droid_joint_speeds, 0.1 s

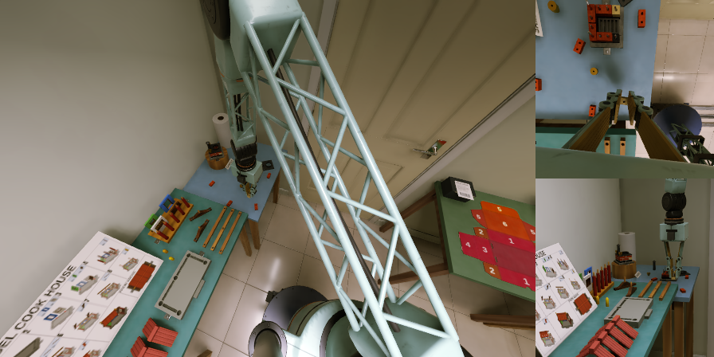R joints -47 56 115 3 10 -130, 490 503 81, -1 0 -100, -11 -99 0, 16. Torso joints 255. Camera 48 236 944, 53 20 -82, 35 -94 0

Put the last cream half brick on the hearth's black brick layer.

[0.15, 0.06, -0.29, 0.25, 0.27, 1.10, 0.95, 0.000]
